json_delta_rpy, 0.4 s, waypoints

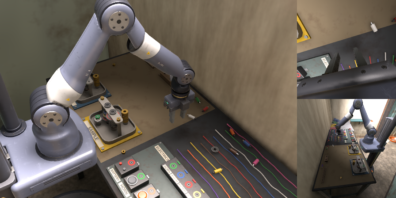R 505 -102 90, 0 1 -100, 100 0 0, 41. Base. Camera -48 -752 939, 40 63 -67, 85 -53 1

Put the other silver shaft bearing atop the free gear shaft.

{"arm": {"position": {"x": 66.1, "y": -147.4, "z": -27.7}, "rotation": {"roll": -0.2, "pitch": -0.1, "yaw": 0.0}}, "base": {"forward": -0.1, "left": -0.1, "turn_left": 0.0}}
